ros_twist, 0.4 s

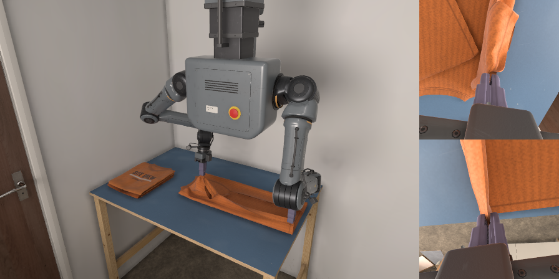R 165 -224 69, -14 0 -99, 99 0 -14, 6. L 183 281 162, -14 0 -99, -99 0 14, 2. Base. Camera -930 -501 892, 78 51 -37, 54 -84 -1

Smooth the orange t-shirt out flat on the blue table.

right_twist: {linear: {x: 0.047, y: 0.002, z: -0.010}, angular: {x: 0.01, y: 0.26, z: -0.01}}
right_gripper: {position: 0.007}
left_twist: {linear: {x: 0.149, y: 0.001, z: -0.030}, angular: {x: -0.01, y: 0.27, z: -0.01}}
left_gripper: {position: 0.000}
cmd_vel: {linear: {x: 0.000, y: 0.000}, angular: {z: 0.000}}
